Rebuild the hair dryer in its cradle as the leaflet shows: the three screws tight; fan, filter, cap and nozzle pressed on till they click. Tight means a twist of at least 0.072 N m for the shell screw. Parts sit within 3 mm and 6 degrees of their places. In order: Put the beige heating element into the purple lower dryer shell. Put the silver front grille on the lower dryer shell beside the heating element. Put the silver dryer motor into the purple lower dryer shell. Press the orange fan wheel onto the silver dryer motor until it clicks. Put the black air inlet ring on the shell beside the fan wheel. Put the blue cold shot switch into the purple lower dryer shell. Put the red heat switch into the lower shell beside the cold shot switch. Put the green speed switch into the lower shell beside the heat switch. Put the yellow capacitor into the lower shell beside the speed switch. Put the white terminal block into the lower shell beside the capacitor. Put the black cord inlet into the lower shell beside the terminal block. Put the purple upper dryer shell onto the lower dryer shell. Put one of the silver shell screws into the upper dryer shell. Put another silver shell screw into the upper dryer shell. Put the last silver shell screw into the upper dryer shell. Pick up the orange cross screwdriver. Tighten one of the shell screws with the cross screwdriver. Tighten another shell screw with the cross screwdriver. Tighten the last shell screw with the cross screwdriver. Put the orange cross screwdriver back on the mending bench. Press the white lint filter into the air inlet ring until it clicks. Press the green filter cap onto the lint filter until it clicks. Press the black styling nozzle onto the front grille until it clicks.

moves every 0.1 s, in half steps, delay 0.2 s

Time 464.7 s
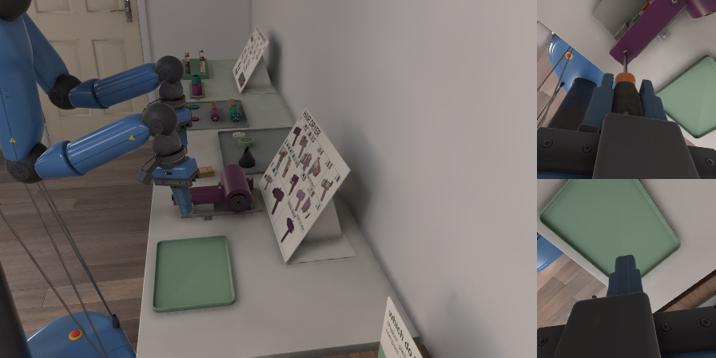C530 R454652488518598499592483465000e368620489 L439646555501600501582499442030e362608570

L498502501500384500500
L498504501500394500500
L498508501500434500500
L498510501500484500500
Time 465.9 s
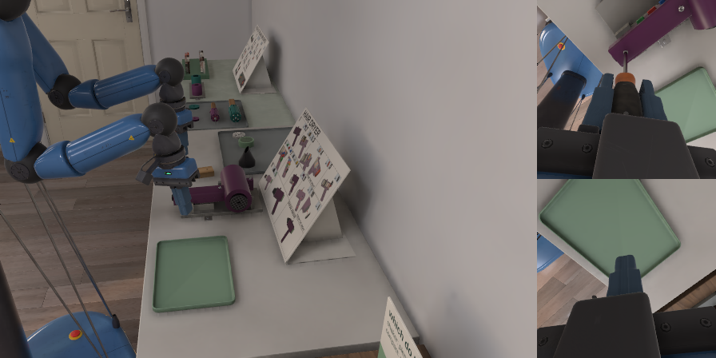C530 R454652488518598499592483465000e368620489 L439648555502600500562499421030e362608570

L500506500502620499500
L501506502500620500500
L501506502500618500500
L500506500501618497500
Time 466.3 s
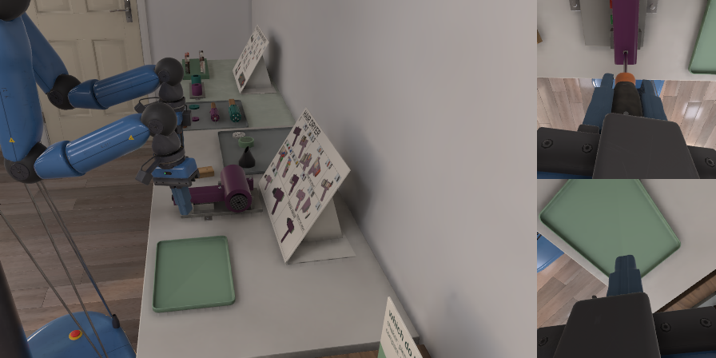C530 R454652488518598499592483465000e368620489 L439648555501600498478499403030e362608571

L500506500501620497500
L500506500499620498500
L501506502499618498500
L500506500499618498500
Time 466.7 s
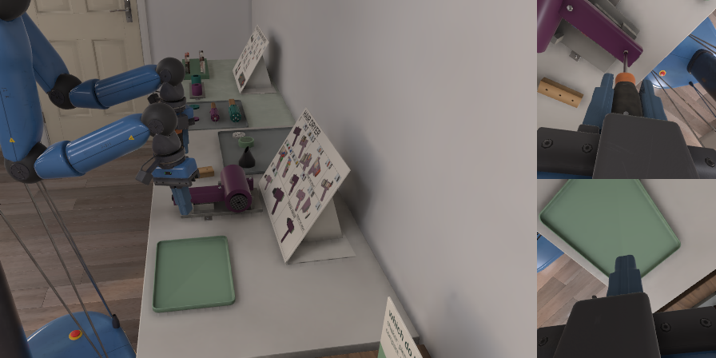C530 R454652488518598499592483465000e368620489 L438648555500600498410499456030e362607571

L500506500499620498500
L500506500499620498500
L500506500499620498500
L500506500499618498500
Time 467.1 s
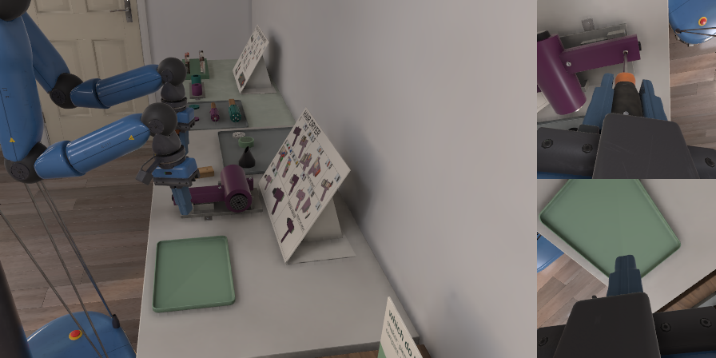C530 R454652488518598499592483465000e368620489 L438648555498600499409499542030e363607570

L501506502499618498500
L501506502499612498500
L500506500499570498500
L500506500500526500500
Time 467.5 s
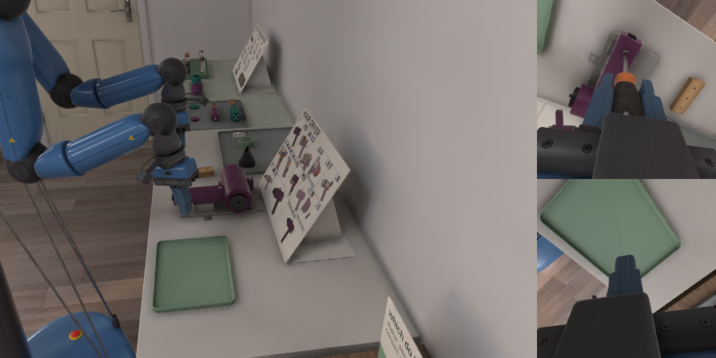C530 R454652488518598499592483465000e368620489 L438648555498600500474499597030e363607570

L500506500500506500500
hold
hold
L500498500500496500500
L500492500500482500500
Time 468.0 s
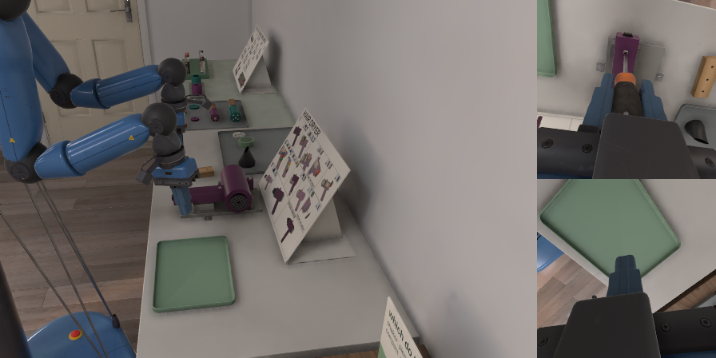C530 R454652488518598499592483465000e368620489 L438648555498600501484499599030e363607570

L500492500500444500500
L499496498500406500500
L497498499500388500500
L500498500500384500500
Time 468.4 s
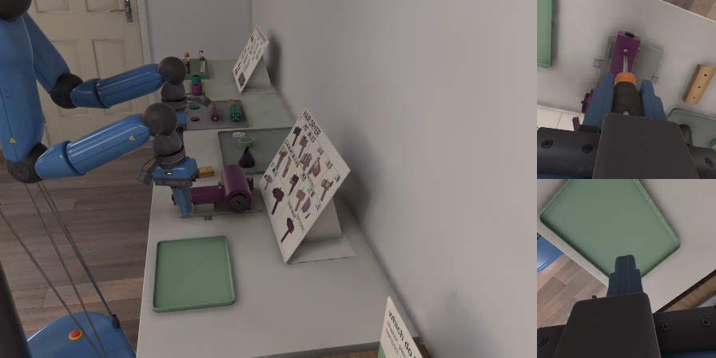C530 R454652488517598499592483465000e368620489 L438647555498600500455499589030e363607570

L500498500500384500500
L500498500501384502500
L500500500499384503500
L502500499500386500500
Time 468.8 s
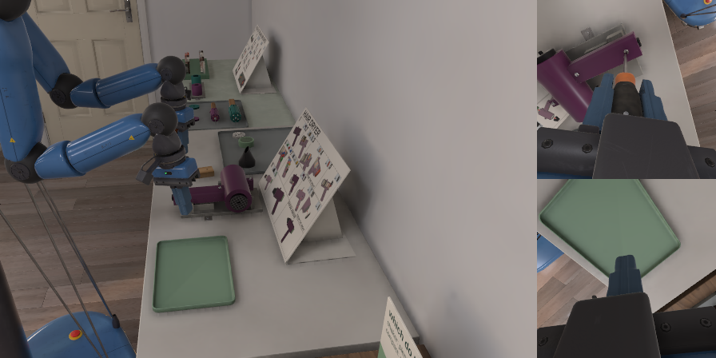C530 R454652488518598499592483465000e368620489 L438647555499600499403499523030e363607570

L500500500500384500500
L500498500500384500500
L500498500500384500500
L500498500500386500500
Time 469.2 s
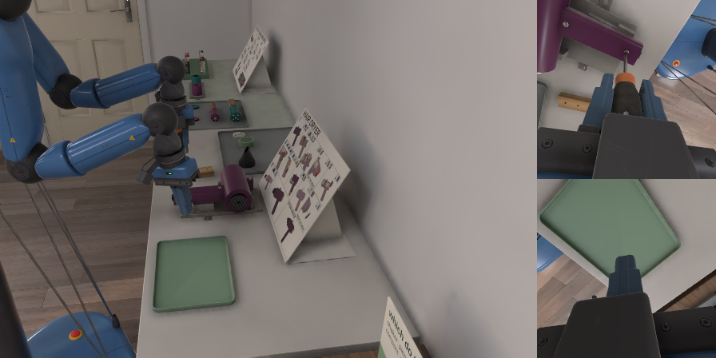C530 R454652488518598499592483465000e368620489 L439647555500600498421499439030e362608571

L501500502498384501500
L503500501498384501500
L500498500501384502500
L500498500501384502500
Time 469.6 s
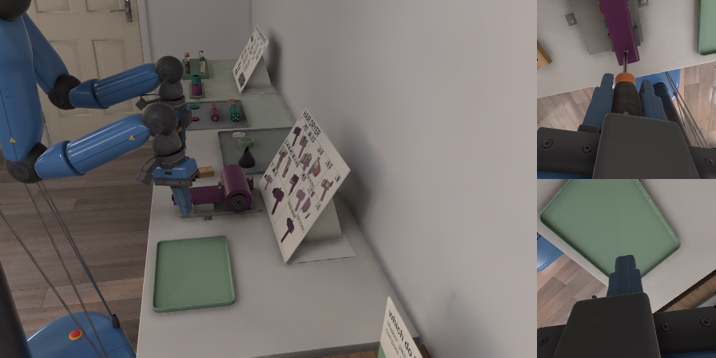C530 R454652488518598499592483465000e368620489 L439647555502600499497499400030e361608571

L500500500500384500500
L498500501500386500500
L498498501500384500500
L498498501500384500500
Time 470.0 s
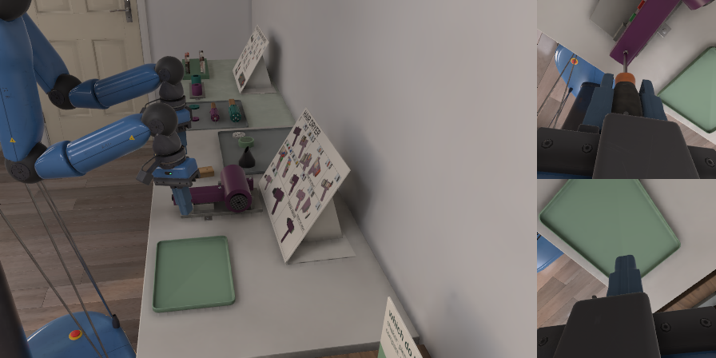C530 R454652488518598499592483465000e368620489 L439647555502600501575499434030e362608570

L498502501500384500500
L498504501500392500500
L500508500500434500500
L500510500500486500500
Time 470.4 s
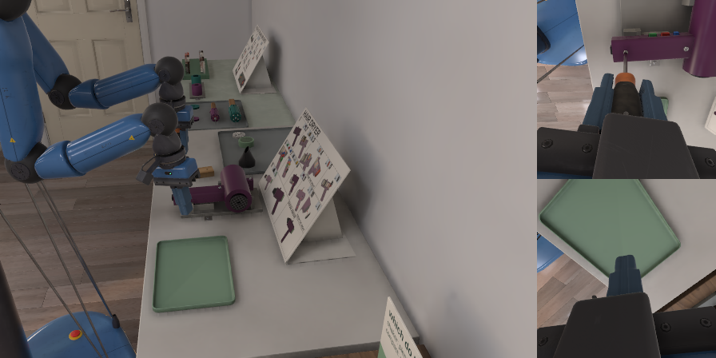C530 R454652488518598499592483465000e368620489 L438647556501600502599499515030e362608570

L500508500500546500500
L500508500500594500500
L500508500500614500500
L500508500500618500500
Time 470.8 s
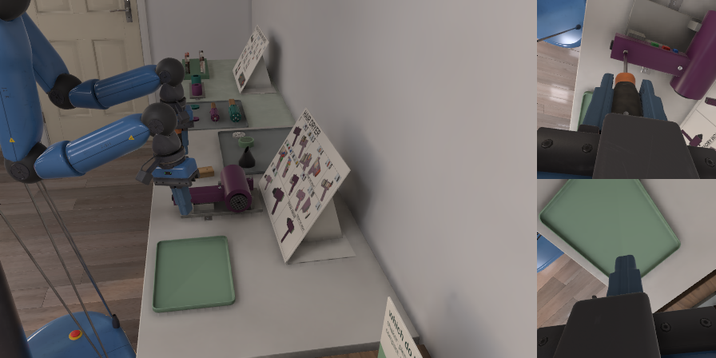C530 R454652488518598499592483465000e368620489 L439648555501600502600499509030e362607570

L500508500500620500500
L500508500499618498500
L500508500499618498500
L500508500500620500500
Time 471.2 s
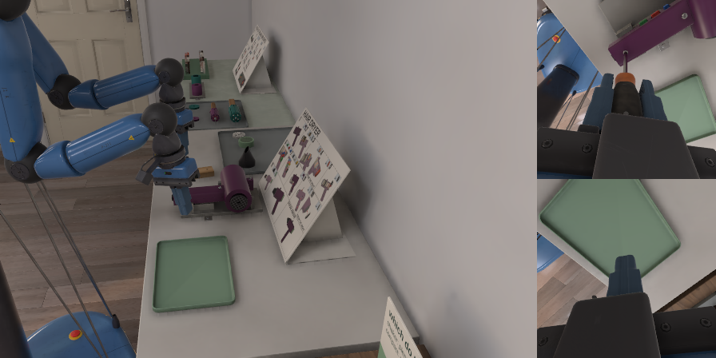C530 R454652488518598499592483465000e368620489 L439648555502600500570499429030e361608570

L500508500500620500500
L500508500500618500500
L500508500499618498500
L498508501499620498500
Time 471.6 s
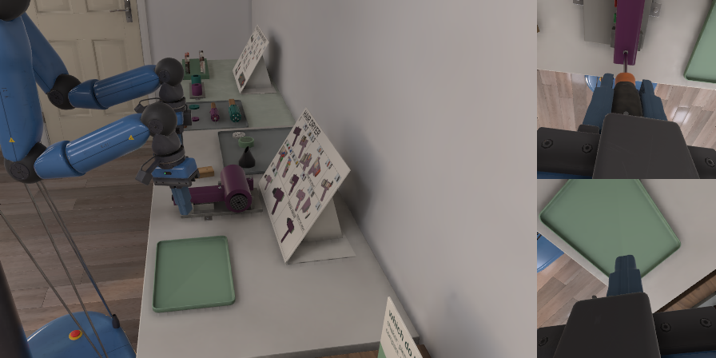C530 R454652488518598499592483465000e368620489 L439648555501600499489499401030e362608571

L498508501499620498500
L500508500499618498500
L500508500500618500500
L500508500500620500500
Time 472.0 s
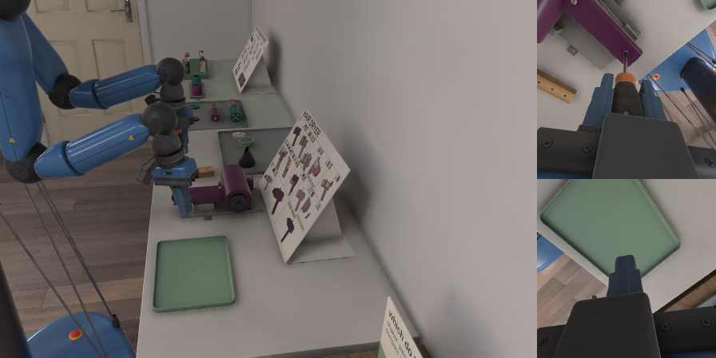C530 R454652488518598499592483465000e368620489 L438648555500600498416499447030e362607571

L498508501499620498500
L498508501499618498500
L498508501499618498500
L499508503499620498500
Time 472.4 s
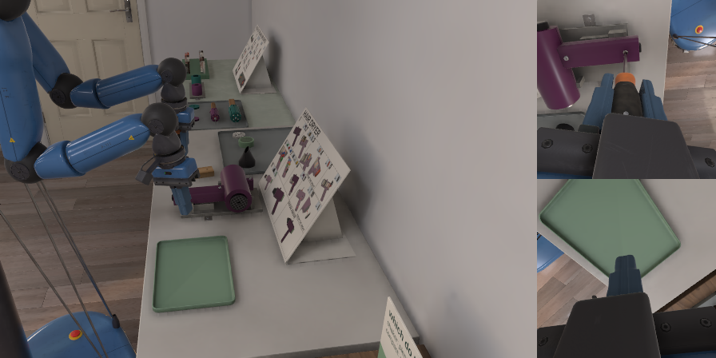C530 R454652488518598499592483465000e368620489 L438648555498600499405499532030e363607570

L501508502500620500500
L501508502500610500500
L500508500500568500500
L498508501500526500500
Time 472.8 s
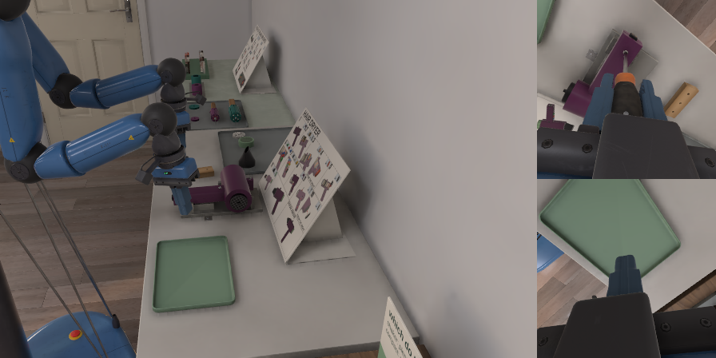C530 R454652488518598499592483465000e368620489 L438648555498600500465499594030e363607570

hold
hold
L500500500498494501500
L500494500498482501500
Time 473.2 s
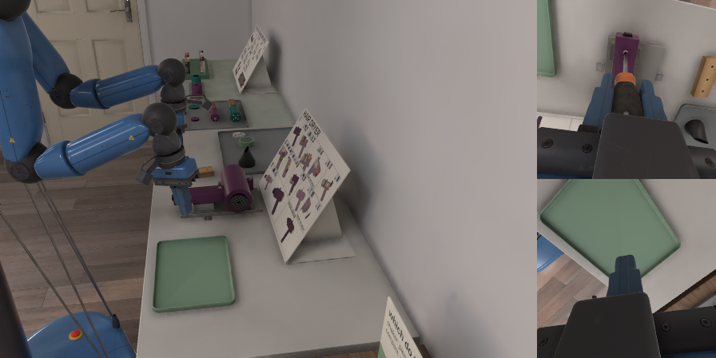C530 R454652488518598499592483465000e368620489 L438648555498600501484499599030e363607570

L500492500500444500500
L499494498500406500500
L499498498501388502500
L500498500501386502500
